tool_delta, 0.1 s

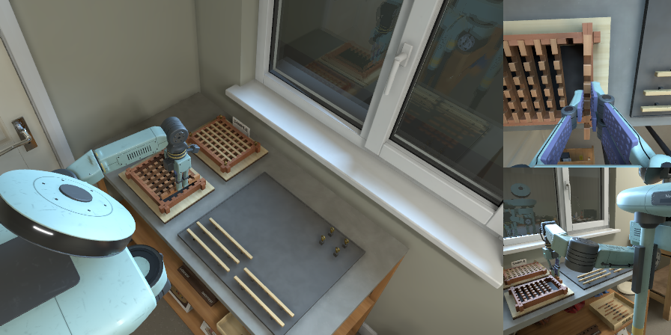R -211 1150 943, -1 100 -3, 66 -1 -75, 9. Base. Camera 1250, 3 75 66, 100 -4 0

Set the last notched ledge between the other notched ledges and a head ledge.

R499477512501500495491 B500500500
